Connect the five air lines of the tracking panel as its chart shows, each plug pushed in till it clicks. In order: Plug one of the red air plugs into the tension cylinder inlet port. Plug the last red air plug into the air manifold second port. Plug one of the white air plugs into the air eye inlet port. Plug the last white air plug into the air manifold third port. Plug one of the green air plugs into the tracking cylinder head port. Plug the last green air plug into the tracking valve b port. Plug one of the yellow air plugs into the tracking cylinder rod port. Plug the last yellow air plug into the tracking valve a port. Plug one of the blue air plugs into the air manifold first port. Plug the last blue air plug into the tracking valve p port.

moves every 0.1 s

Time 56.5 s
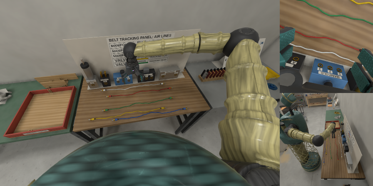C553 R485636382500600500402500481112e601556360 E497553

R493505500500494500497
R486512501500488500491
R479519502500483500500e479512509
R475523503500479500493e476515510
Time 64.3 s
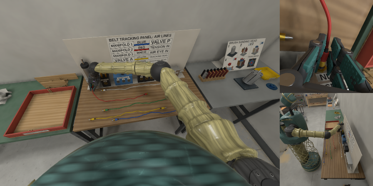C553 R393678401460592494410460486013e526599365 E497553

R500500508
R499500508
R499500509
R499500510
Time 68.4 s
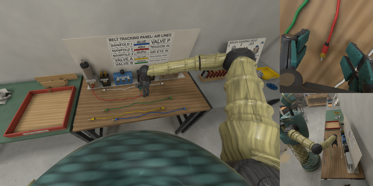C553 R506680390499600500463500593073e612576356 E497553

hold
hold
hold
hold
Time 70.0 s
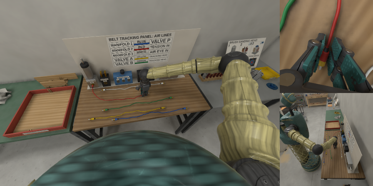C553 R506689391500600499466501594014e609580357 E497553

hold
hold
hold
R493490501500495500500
R486478503500488500500
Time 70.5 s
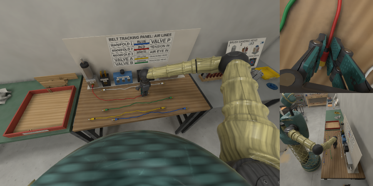C553 R505687391500600499463501593014e609579357 E497553

R478468505501482500500e487483507
R472466505500477500500e481485509
R470473505500474499500e478488510
R470482506500474500500e475492510
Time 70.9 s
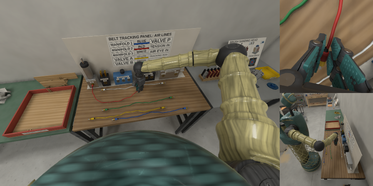C553 R495674394500600500435500576014e601572361 E497553

R471491506500474500500e476497510
R471495505500474500500e475500509
R471498505500473500500e472502509
R471499506500473500500e473502509
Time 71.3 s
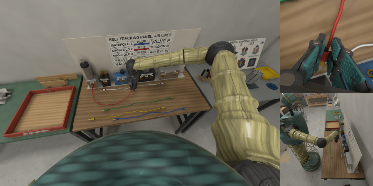C553 R482672396500600499411500545014e590572365 E497553

R471499506500474500500e474501508
R471499506501474500500e473503508
R471503509501474500500
R473509513500475500500
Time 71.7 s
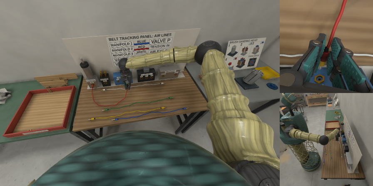C553 R469672400500600499400500507014e578573368 E497553

R479513516500481500500
R485514515501487501500e484514502
R492509508501493501500
R498503502
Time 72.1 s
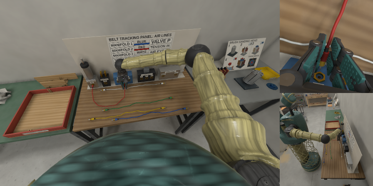C553 R463678405500600499401500485014e569578369 E497553

hold
hold
hold
R499499502
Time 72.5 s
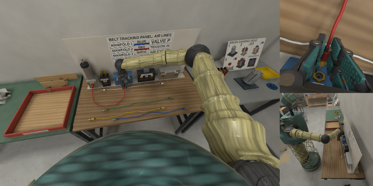C553 R463678405500600500401500485014e569578369 E497553

R498498504
R497498505
R497499505
R498499505
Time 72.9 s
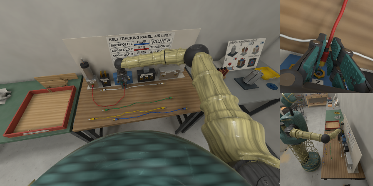C553 R461677407500600500401500485014e568578369 E497553

R498499505
R498499505
R499499505
R499499505
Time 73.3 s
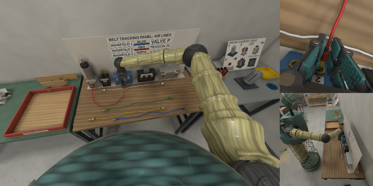C553 R461677410500600500401500485014e567578370 E497553

R499500505
R499500506
R499500506
R499499506e499503500
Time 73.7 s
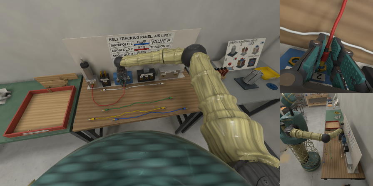C553 R461677412500600499401500485014e565578370 E497553

R499499507
R499499507
R499499508
R499499509
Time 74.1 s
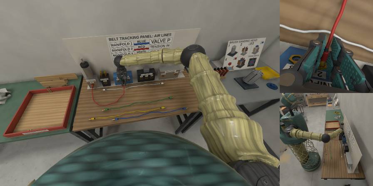C553 R460677414500600498401500485014e564579370 E497553

R499499509
hold
hold
R500499502
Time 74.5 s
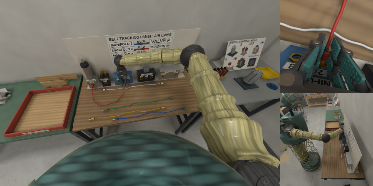C553 R460677414500600499401500485014e564579370 E497553

R500499499
R501499498
hold
hold
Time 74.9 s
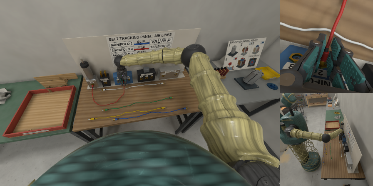C553 R460677414500600500401500485014e565578370 E497553

R500498499500500500516
hold
R500498500
R500498499
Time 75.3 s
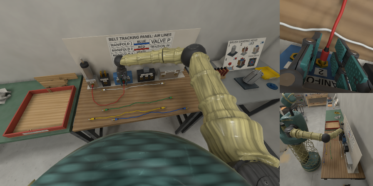C553 R460676414500600500401499485030e565578370 E497553

R501492492500498499500e506496499
R501484484500494499500e509490499
R495482480500487499500e503489500
R489485481500480499506e495490501
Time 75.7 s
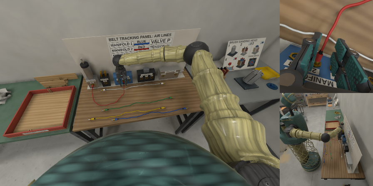C553 R459670407501600500404501471030e566574370 E497553

R483492486500477498500e487493502
R479497492501476498500e481497502
R477501494501476498500e477501502
R478501497501476498506
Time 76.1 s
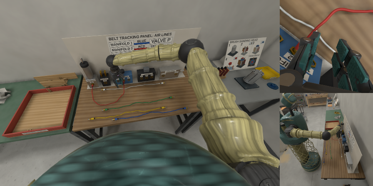C553 R450668404503600502421503439039e559572370 E497553

R478503497502476498500
R477502496502476498500
R477502496502476498500
R477503497502476499505
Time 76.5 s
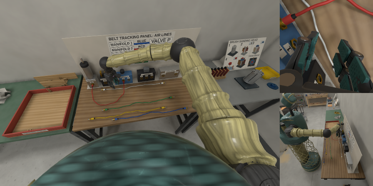C553 R441669403504600506448507415045e549571371 E497553

R477504497502476499500
R476504498502476499500
R474506499503476500500
R474508501503477500500
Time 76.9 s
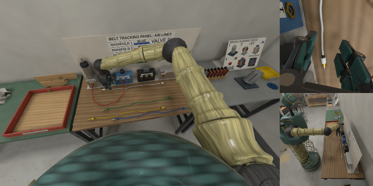C553 R430672402502599510482510402047e539571370 E497553

R474511502502477500500
R474512504502478500500
R478511504502483500500e489525497
R483508504502488501500e494524498
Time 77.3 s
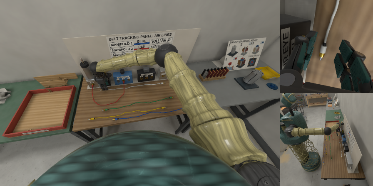C553 R420677404499599512511512401047e530577369 E497553

R492506503501493501500e495513499
hold
R500499499501500500500
hold
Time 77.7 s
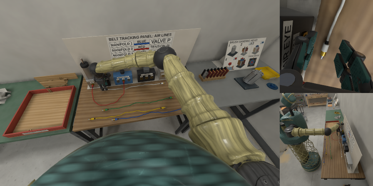C553 R418678404498599514515514402047e529580368 E497553

hold
R499511501496501500478
R498521503493502499500
R498524503495501499500e492521496
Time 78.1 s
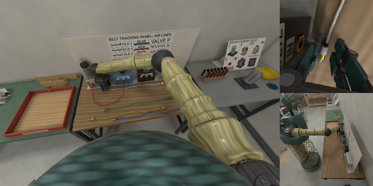C553 R418684405499600507514508401025e527584368 E497553

R500521501e495517498
R501513500
hold
hold
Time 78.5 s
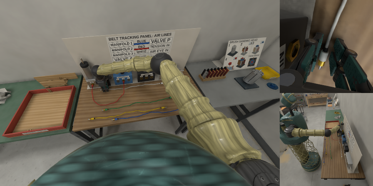C553 R418688405499600507514507401025e525588367 E497553

R499502500500500500475
hold
R500501500
hold
hold
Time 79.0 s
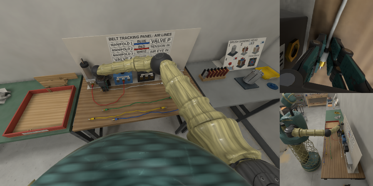C553 R418688405499600507514507401014e526588367 E497553

hold
R501490493500506500500
R502478486499513500500
R503470482499518500500e511481503
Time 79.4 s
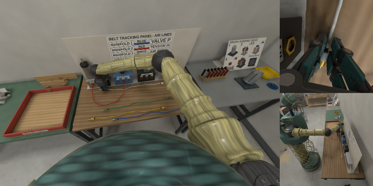C553 R418684402499600507505507400014e527584368 E497553

R503469481499523500500e509484503
R502475484498525500500
R501483488498526500500
R501488492498526501500e502493501
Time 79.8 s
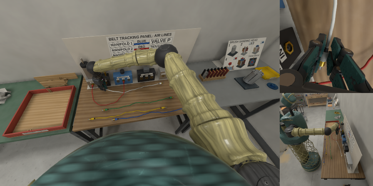C553 R419673395502600505464505407014e530577369 E497553

R501493494498526501500e503498500
R501496495498526501500e501500501
R500498497499526501500
R500500497499526500500e500503500
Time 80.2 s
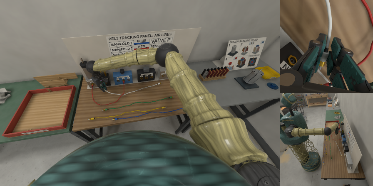C553 R420671393502600502435503424014e531577369 E497553

R501497500499526501500
R502502500499526501500
R502503502499525501500e503503500
R502506506499525501500
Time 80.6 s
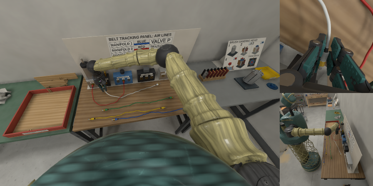C553 R420672394501600500409501459014e531578369 E497553

R502509509500524501500e501509500
R503511511500519501500
R504511511500514501500
R502505508500508501500
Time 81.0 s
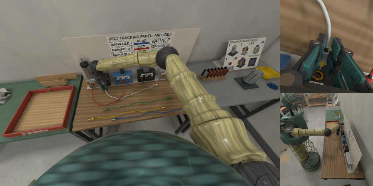C553 R422676398500600499401500484014e532580369 E497553

hold
hold
R500500499
hold
R500500501
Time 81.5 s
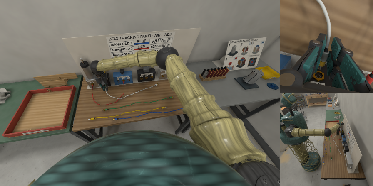C553 R422676399500600500401500485014e532581369 E497553

R499500503
R498499504
R497499505
R497499506
